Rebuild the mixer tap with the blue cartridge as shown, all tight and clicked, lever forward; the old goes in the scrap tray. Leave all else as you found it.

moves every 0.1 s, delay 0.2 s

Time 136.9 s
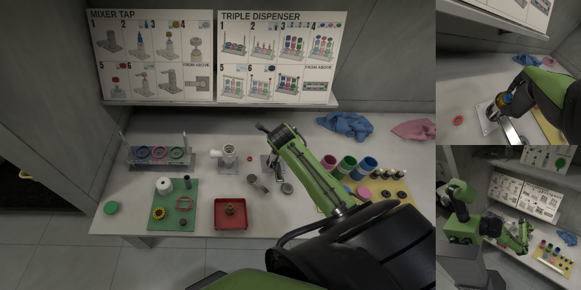C553 R560673372490599514579500562018t514524624i516571626m506545563r490543556e577626282 E475553

R496500505483473482500t500496500i500504500
R496500504482460478500t501494500i500505500m500499505r500499504
R495499501486453477500t501496500i500502500m500498507r500499505
R495500499491451477500m500498507r500499505
R496501497496449476500m500500506r500499505
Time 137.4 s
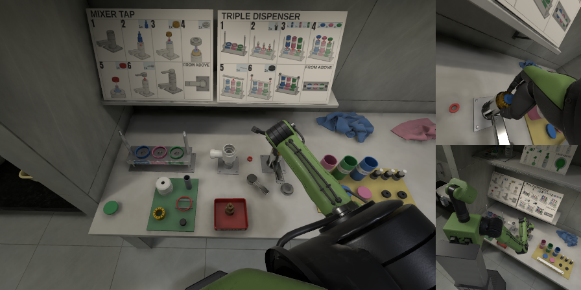C553 R560673372507600496555499584026t514519624i516576626m506544564r490542558e574627285 E475553

R496501496500450476500m500501504r500499504
R496502495505450476500m500501503
R497503495509451476500i499500500r500500502
R499503493514451478500r500500501
R501504493518452481500t501500500
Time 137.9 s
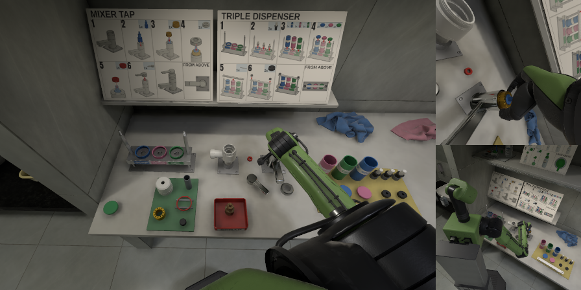C553 R559673372549584522460499592028t514517624i516577626m506543574r490540565e582625274 E475553

R503505494520454484500
R504505494522458487500t500503500i500496500
R504503495517471492500t500505500i500494500
R502501497509486497500t500505500i500494500
R500500499504495499500t500504500i500495500
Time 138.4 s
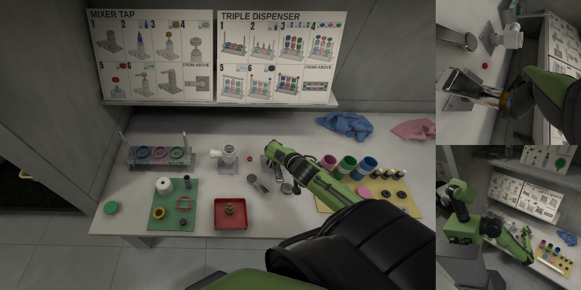C553 R559673372533555577408500539028t515517624i515576626m506543574r490540566e594617265 E475553

Rt500504500i500498500
Rt500502500i500495499
Rt501511498i502487497m500500498r500500498
Rt502519495i503479494m500500497r500500497
Rt502520494i503478493m500500497r500500497
Rt502520495i503478494m500500497r500500497
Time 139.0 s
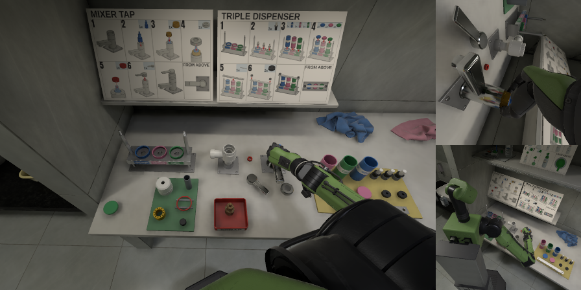C553 R559673371524547585404500527019t515523624i515570626m506543573r490540565e596616264 E475553

R501500499m500500497r500500497
Rm500500497r500500497
Rt501517495i502480494m500500497r500500497
Rt501515496i502482495m500500497r500501497
Rt501513497i502484496m500500497
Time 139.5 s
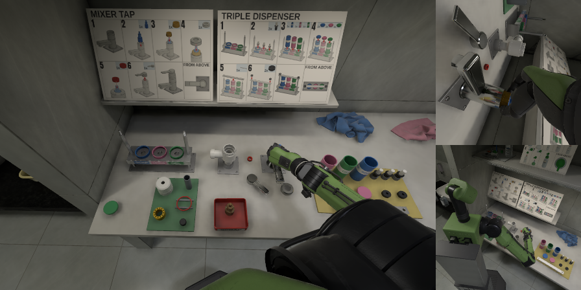C553 R560673371524547585404500527018t515524624i515570626m506544568r490540560e596616264 E475553

Rt501511498i502485497m500500497r500501498
Ri502486497m500501498r500501498
R500499500499502500500t501510498m500501498
R500499500496505501500t501509498i502487497r500501499
R498499502491513504500t501508498i502488497m500501499r500501500
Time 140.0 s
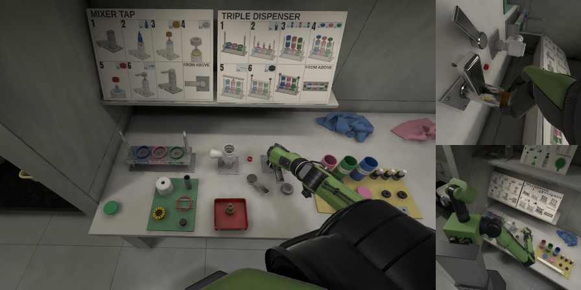C553 R560673371524547585404500527019t515524624i514570626m506544564r490542557e596616264 E475553

R497497504485526507500i502489498
R497496505481537511500i502488497
R498496506481543515500t501513497i502484496
R499497506482547518500t501516496i502480494
R501497506485549521500t502519496i503479494
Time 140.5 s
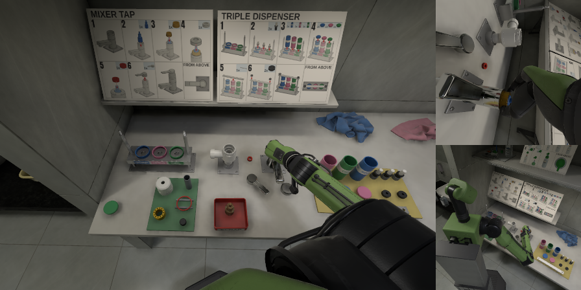C553 R559673372543565562418499557020t515523624i515570626m506545562r490543556e592620267 E475553

R503497505489549523500t502519495i503479494
R505497504494549524500
R505498502498550524500t502518495i502480494
R506498500503550523500
R506498499507549523500t503516496i503481495
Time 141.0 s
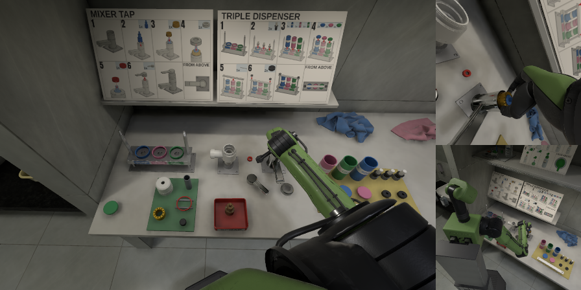C553 R559673372539592504491499600019t514524624i515569625m506545562r490543556e577627280 E475553

R506499497513548523500
R505499495517544523500t501512498i502486497
R504500495518532519500t500504499i500495499
R503500496514517513500t499499500i499500500
R501500498502502501500t500498500i500502500
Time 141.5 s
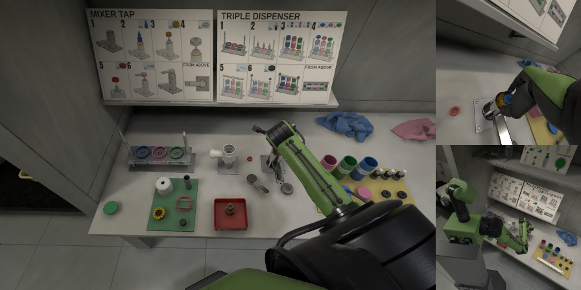C553 R560673372496600505571499571019t515524624i515570626m506545562r490543556e575626283 E475553

R498499501489488491500t500497500i500503500
R496499504483472482500t500496500i500504500
R495500505482460478500t500496500i500505499m500499505r500498504
R496500502486453476500i500503500m500498507r500499505
R495500499491450477500m500498507r500499505
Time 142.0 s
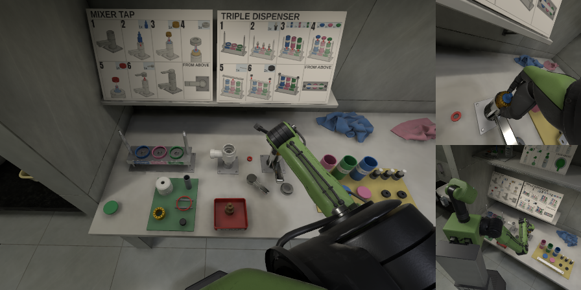C553 R560673372498600503568499573025t515520624i515574626m506545562r490543556e575627284 E475553

R496501497496450476500m500500506r500499506
R496502496500450476500m500500505
R497503495505450476500
R497503494509451476500
R499503493514451478500r500500501
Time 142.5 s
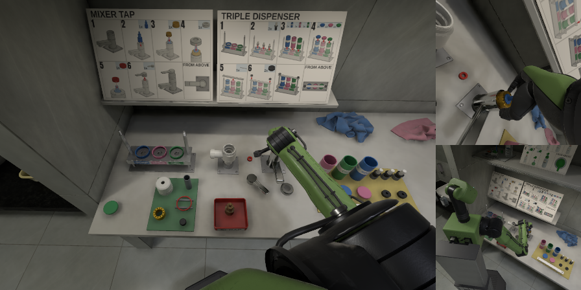C553 R560673372541591506486499599028t515517624i515577626m506543572r490540564e577627280 E475553

R501504493517452480500
R502505494520455484500
R504505494521459488500t500501500i500497500
R504503495517471492500t500505500i500494500
R502501497510485496500i500494500
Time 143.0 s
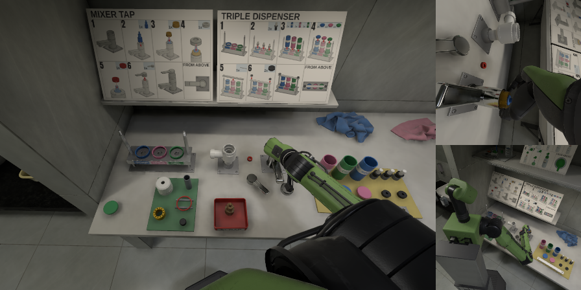C553 R559673372541562566415500553028t515517624i515577626m506543574r490540566e592619267 E475553

R500500499504495499500i500494500
Rt500504500i500498499
R500500500500500500500
Rt501505499i501491498
Rt501513497i502482496m500500497r500500497
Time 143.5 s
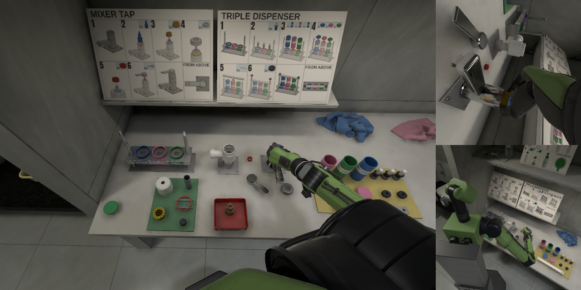C553 R560673371524547585404500527021t515522624i515572626m507543574r490540566e596616264 E475553

Rt502520494i504474493
Rt502520494m500500497r500500497
R500500500498503501500t502521494m500500497r500500497
R500500500495507502500m500500497r500500497
R498499503488518505500i503477493m500500497r500500497
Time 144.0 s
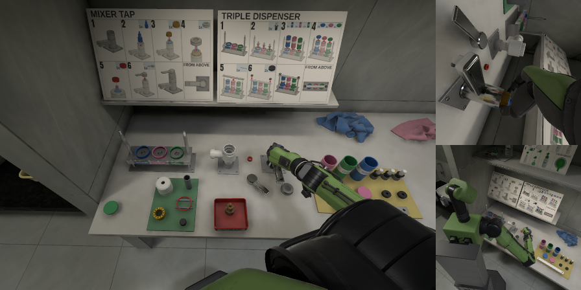C553 R560673371524547585404500527018t515524624i515569625m507543571r490540563e596616264 E475553

R497497504482530509500
R497496505480540513500t502519495i502478494m500500497r500501497
R499497506481545516500t502518495i502479494m500500497
R500497506483548519500t502517496m500500497r500501498
R502497506487549522500t502516496i503481495m500501498r500501498
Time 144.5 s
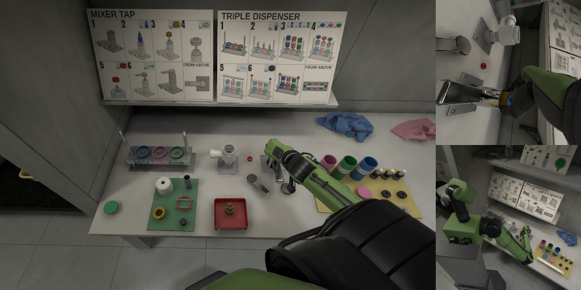C553 R559673372545568558422499562018t515524624i515570625m507543567r490541559e591620268 E475553

R504497505491549523500t502515496i503482495
R505498503495549524500t502514497i503483496m500501499r500501499
R506498502500550524500m500501499
R506498500504550523500
R506499498509549523500t501513497i502483496
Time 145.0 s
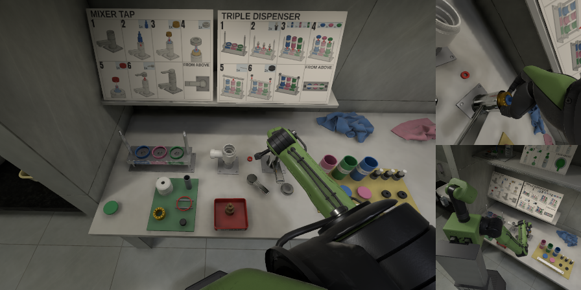C553 R559673372536593501498499600019t515524624i515570625m507544563r490542556e576627281 E475553

R505500496515547524500
R505500495518540522500t501507499i501491498
R504500495517526517500t500501500i500499500
Rt500499500i500501500
R500500500497496497500t500498500i500503500
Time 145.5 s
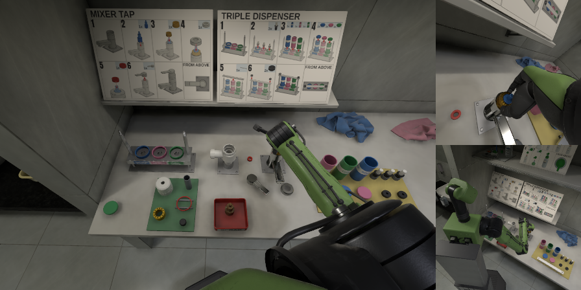C553 R560673372494599508574499567019t515524624i515570626m507545563r490543556e576626283 E475553

R497500503487482487500t500497500i500503500
R495500504482467480500t500494500i500506500m500499502r500499502
R495499503483457477500t500496500i500504500m500499506r500499505
R496500501488452476500m500498507r500499506
R496500499493450476500m500499507r500499506
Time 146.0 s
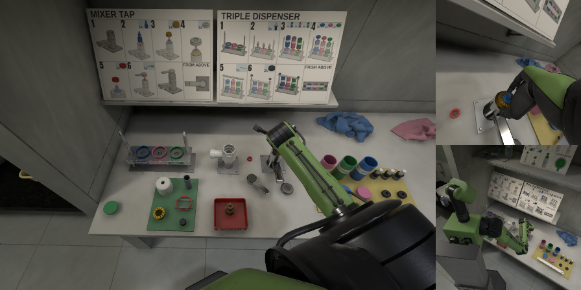C553 R560673372501600500563499578026t515519624i515575626m507545563r490542556e575627284 E475553

R496501497497450476500m500500506r500499505
R495502495502450476500r500499504
R496503494507450476500
R499503494511450477500
R500504493515451478500
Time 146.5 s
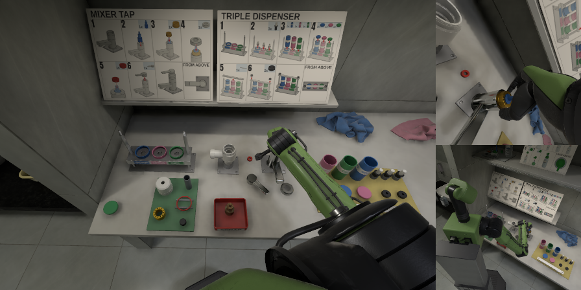C553 R560673372544589510479499598028t515517624i515577626m507543573r490540565e578627278 E475553

R502505493518453482500
R503505494520456486500
R504504494520463489500t500505500i500493499
R503502496515476494500
R501501498508489498500i500494500
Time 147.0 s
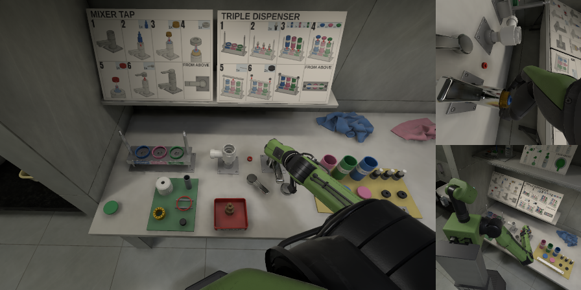C553 R559673372538560570412500548029t515517624i515577626m507544574r490540566e593618266 E475553

Rt500504500i500501500
Ri500501500
R500500500500500500500t500499500i500498500
Rt501508498i501489498m500500499r500500499
Rt501516496i502480495m500500497r500500497
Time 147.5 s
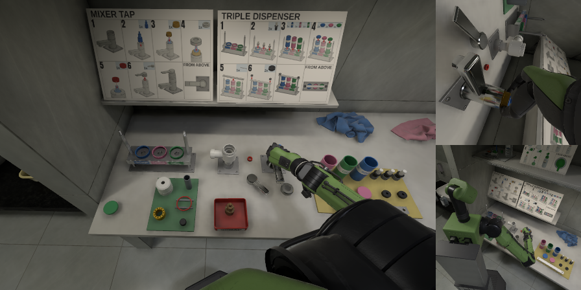C553 R560674371524547585404500527021t515522624i515573625m507544574r490540566e596616264 E475553

R500500500t502522494i503476493
R500499500499501500500m500500497r500500497
R500499500496504501500m500500497r500500497
R499499501492510503500m500500497
R497498504486523506500m500500497r500500497
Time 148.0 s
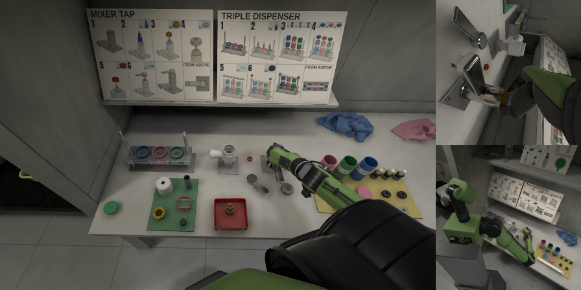C553 R560673371524548584404500528018t515524624i515570625m507544570r490540562e596616264 E475553

R497496505481535510500m500500497
R497496506480542514500m500500497r500501497
R499496507482546518500
R501496506485548521500m500501497r500501498
R502497506488549523500
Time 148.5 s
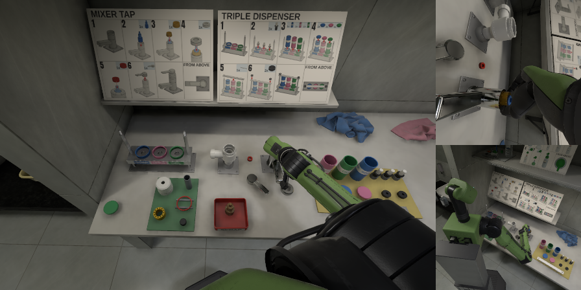C553 R559673372549574546432499573018t515524624i515570625m507544565r490541558e589622268 E475553

R504497505493550524500r500501499
R505497503497550524500
R506498501502550523500
R506498500506549523500t501519495i503479494r499501499
R506499498512548523500
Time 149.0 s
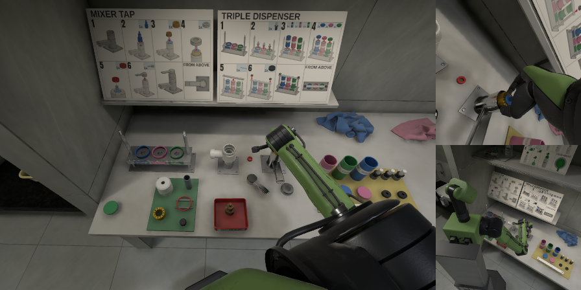C553 R560673372528596496515499599018t515524624i515570625m507545563r490542556e576627282 E475553

R506499496517546523500t501516496i503482495r500501500
R505500495518535520500t501507499i501492499r501500500
R503500495516521515500t501500500i499500500r501499501
R501500498505505504500t500498500i499502500
R499499501491491493500t500497500i500503500
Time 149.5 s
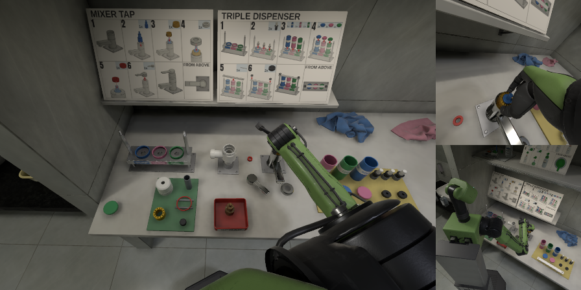C553 R560673372490598514579500562019t515523624i515570625m507545563r490543556e576626282 E475553

R496499504484475483500t499497500i500504500
R495500505482462478500t500496500i500504500m500499504r500499503
R495500502485454477500m500498507r500499505
R495500500490451476500m500498507r500498506
R496501497495450476500m499500506r500499506
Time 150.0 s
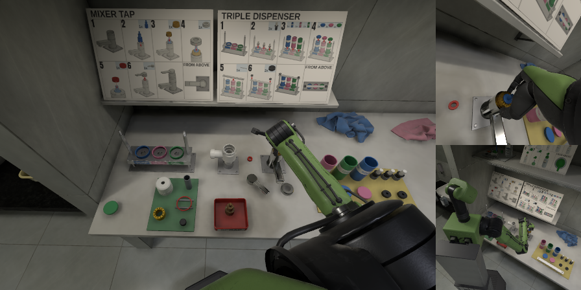C553 R560673372514599494543499590027t515518624i515576625m507543567r490541559e574627284 E475553

R496501496499449475500t500499500m499501504
R496502495504450476500m500501503
R497503495508450476500r500500501
R499504494513451478500m500500501
R501504493517451480500
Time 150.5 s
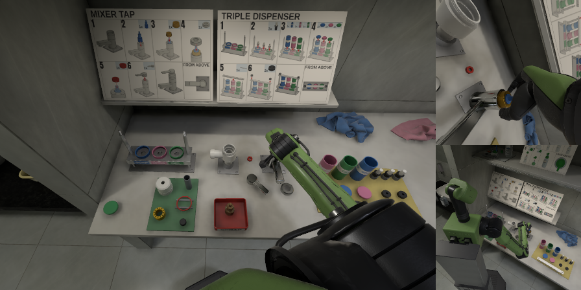C553 R560673372548585520463499593028t515517624i515577625m506544573r490540565e580626277 E475553

R502504493519454483500
R503505494521458487500
R503504495518468491500t500505500i500495500
R503502496511483496500
R501500499505493499500i500495500
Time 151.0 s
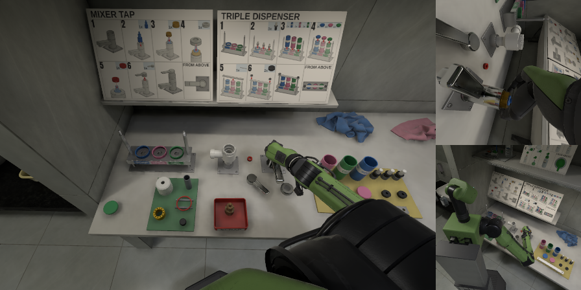C553 R559674371531554579407500537028t515517624i515577625m506543574r490540566e594617266 E475553

Rt500504500i500495500
Ri500499500
Rt500499500i500498500
Rt500507499i501489498m500500499r500500499
Rt501516496i502481495m500500497r500500497
Rt502522494i503476493
R500500500498502500500m500500497r500500497
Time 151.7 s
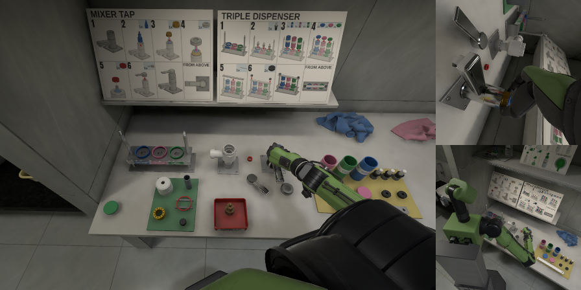C553 R560673371524547585404500527020t515523624i515572626m506543574r490540565e596616264 E475553

R499499500496506501500t502522494i504476493m500500497r500500497
R498498502490515504500m500500497
R497497504484528508500t502521494i503477493m500500497r500500497
R497497505480538512500t502519495i502479494m500500497
R498497506481544516500i502480494m500500497r500501497
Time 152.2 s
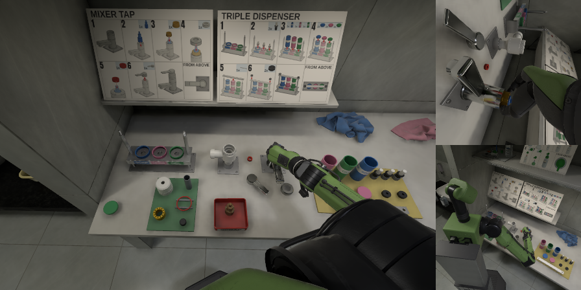C553 R559673371531554579407500536018t515524624i516570625m506543568r491540560e595616265 E475553

R500497506483547519500t502517496i503481495m500500497
R502497506486549521500i503482495m500501498
R503497505489550523500t502516496m500501498r499501499
R504498504494550524500m500501499
R505498502499550524500r499501499
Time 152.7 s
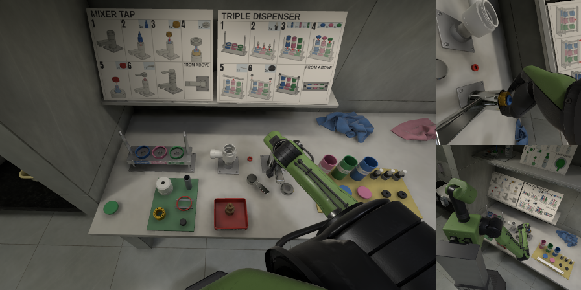C553 R559673372548585522460498592018t515524624i515570625m506544564r490541557e581626275 E475553

R506498500504549523500
R506499499508549523500t502518495i502480495r500501499
R506499497514548523500
R506500495517542522500t502512497i501487497
R505500495517529518500t501503500i501497500
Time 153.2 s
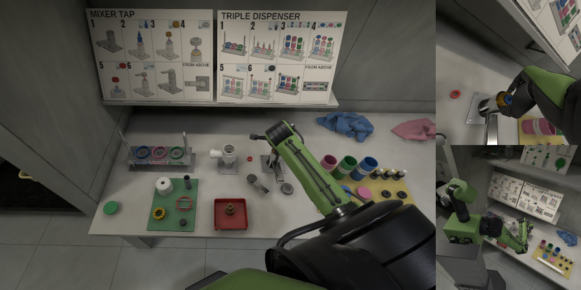C553 R560673372511599495547499588018t515524624i515570625m506545563r489542556e574627284 E475553

R503500496512514511500t500499500i501501500r500499501
R501500499500499499500t499498500i500502500
R498500502488485489500t499497500i500503500
R495499505482470481500t499495500i500505500m500500501r500500501
R495500504483459477500t500495500m500499505r500499505
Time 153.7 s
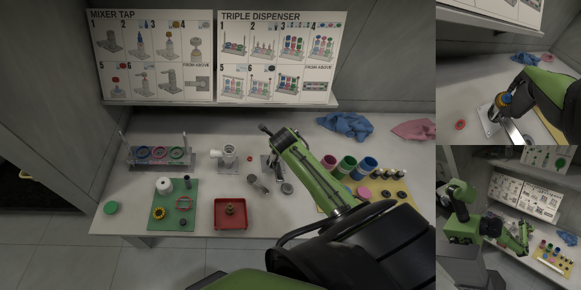C553 R560673372489598515579499561022t515522624i516572626m506545563r489542556e577626281 E475553

R495500501487452476500m500498507r500499505
R496501498492450477500i499500500m500499507r500499506
R496501497497450476500m500500506r500499505
R496502496501450476500
R496502495506451476500r500500502
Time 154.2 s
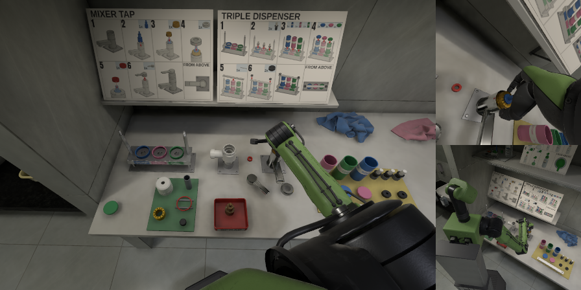C553 R560673372527596496518499598028t515517624i516577626m506543570r490541562e575627283 E475553

R498503494510451476500m500500501
R500503493514451478500
R501504493518452481500
R502505494520456485500
R504505494521461489500t500504500i500495500r500500501
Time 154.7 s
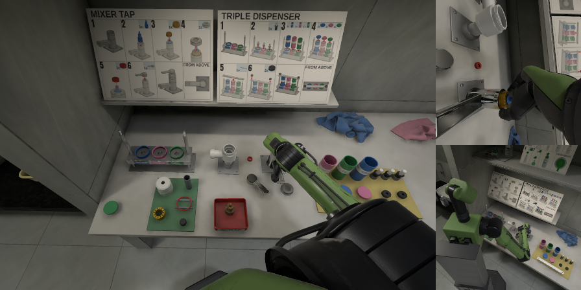C553 R560673372550575544434500575028t515516624i515576626m506543574r490540565e587623270 E475553

R504503496516474493500t500505500i500494500
R502501497509487497500t500505500i500493500
Rt500504500i500498500
R500500500501499500500t500504500
R500500500t500501500i500495499
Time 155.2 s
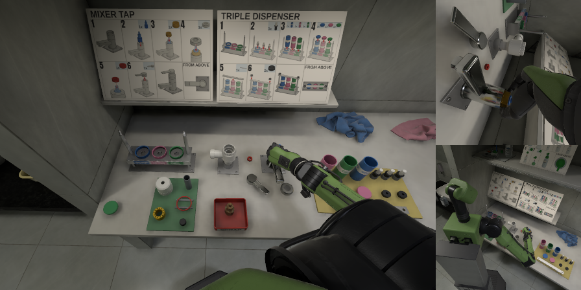C553 R560674371524548584404500528022t515521624i515573626m506543574r490540566e596616264 E475553

Rt501508498i502486497m500500499r500500498
Rt502516496i503478494m500500497r500500497
Rt502521494i504475492
R500500499499501500500i503476493m500500497r500500497
R500500500497504501500m500500497r500500497
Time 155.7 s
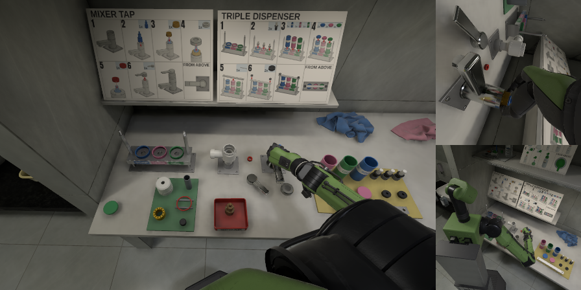C553 R560674371523547585404500527018t515524624i515570626m506543572r490540564e596616264 E475553

R499499501494508502500m500500497
R498498503487520505500t502519495i503478493m500500497r500501497
R497497504482533509500t502517496i503479494m500500497
R497496505480541514500t502516496i503480495m500500497r500501497
R499496506481546517500t501515496m500500497r500501497
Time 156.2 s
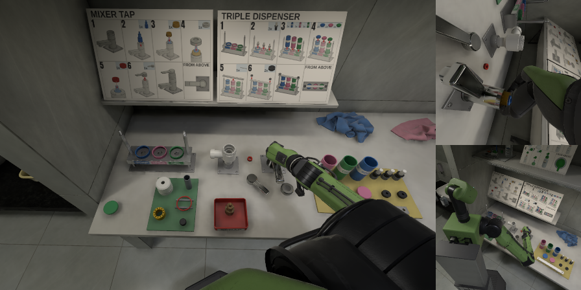C553 R559673372537559572411500546017t515524624i515570625m506543567r490541560e595617265 E475553

R501496506484548520500t501514496i502482495m500501498
R502497505488549522500t501513497i502483496m500501498r500501498
R504497504492549524500i502484496m500501499
R505498503496549524500t501513497m500501499
R506498501501550523500
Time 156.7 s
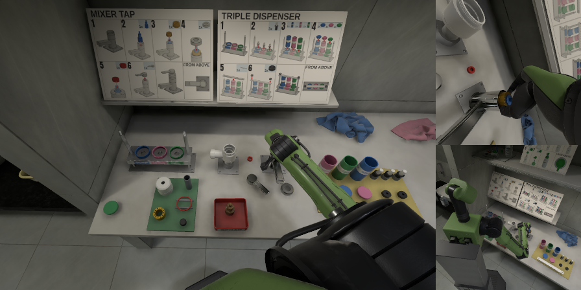C553 R559673372544589512476499597019t515524624i515570626m506544563r489543556e580626276 E475553

R506499500505550523500
R506499498510549523500
R506500495516547524500
R505500494518537521500t501506499i501492499
R504500495516523516500t500499500i500501500
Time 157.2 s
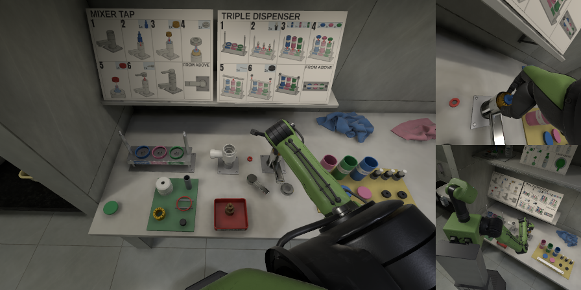C553 R560673372499600503567499574019t515524624i515570626m506545563r489543556e575627284 E475553

R502500497507508506500t500498500i500501500
R499500500494494495500t500497500i500503500
R496500504485478485500t500497500i500503500
R495500505482464479500t500496500i500506499m500499503r500499503
R496499503484455477500i500504499m500499506r500499505
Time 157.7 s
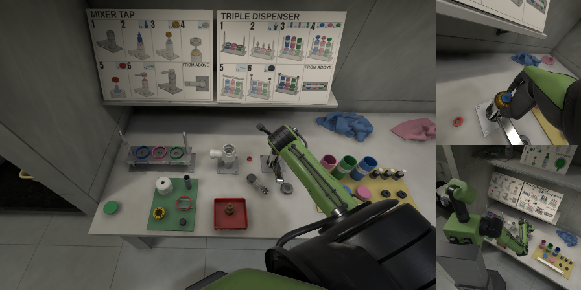C553 R560673372492599510576499565023t515521624i515573626m506545563r489543556e577626282 E475553

R496500500489451476500r500499505
R496500498494450476500t500499500i500499500m500500506r500499506
R496501496498450476500i500499500m500500506r500499505
R496502495503450476500
R497503494507451476500r500499502
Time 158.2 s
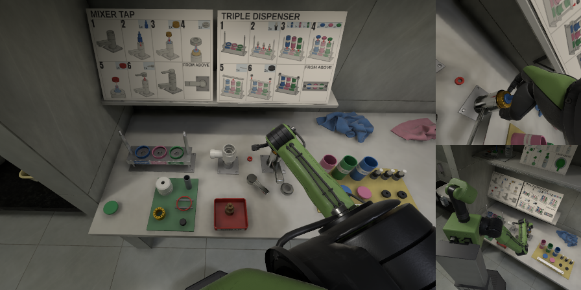C553 R560673372535594500502499600028t515518624i515577625m506544570r490541563e575627282 E475553

R499503494512451477500m500500501
R500504493516451479500
R501505494519454483500
R503505495521458487500
R504504494519465490500t501505500i500496500
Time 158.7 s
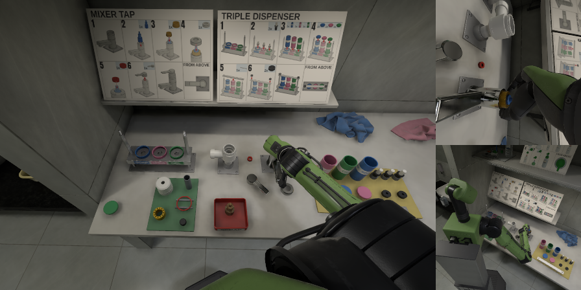C553 R559673372547569556423500564028t515517624i515577625m506544574r490540566e588622269 E475553

R503502495513479494500
R501501498506491498500t500504500i500496500
Rt500503500i500496500
Rt500503500i500496500
Rt500503500i500501500
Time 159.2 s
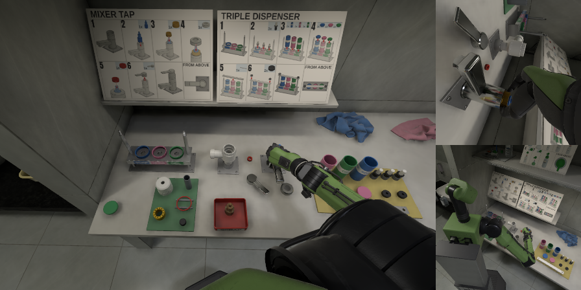C553 R560674371524547585404500527022t515522624i515573625m506544574r490540566e596616264 E475553

Rt500505499i500494499
Rt501513497i502485497m500500497r500500497
Rt502520494i503477493
R499499501499501501500i503478494m500500497
R499499501496505501500t502521494i503477493m500500497r501500497
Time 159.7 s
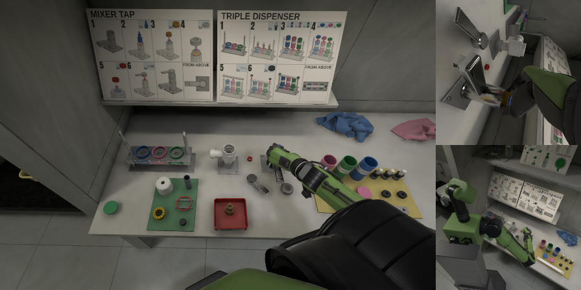C553 R560674371524547585404500527018t515525624i515571625m506544572r490540564e596616264 E475553

R498498502491513503500m500500497
R497497504485525507500i502478494m500500497r500500497
R497497505481536511500m500500497r500500497
R498496506481543515500
R499496507482547518500m500500497r500501498
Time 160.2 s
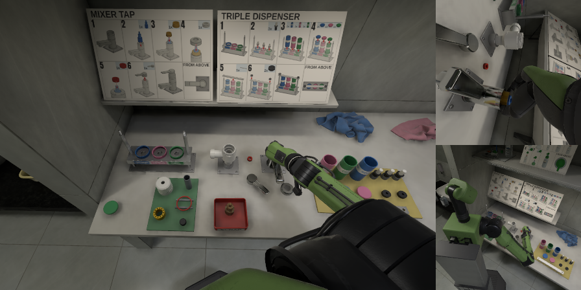C553 R559674372543565562418499557018t515525624i515571625m507544567r490540559e592620267 E475553

R501497507485549521500
R503497506489549523500
R505497504494549524500m500501498r500501499
R506498503498550524500
R506498501503550524500
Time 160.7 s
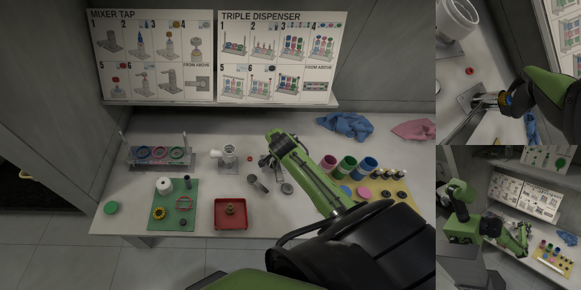C553 R559673372542590508482499598018t516525624i515570625m507544564r490541557e579627277 E475553

R506499499507549523500r500501499
R507499497513548523500
R506500495517544523500t501516496i503483496
R505500495518532519500t500506499i501494499
R503500496514518513500t500499500i500501500r500499501
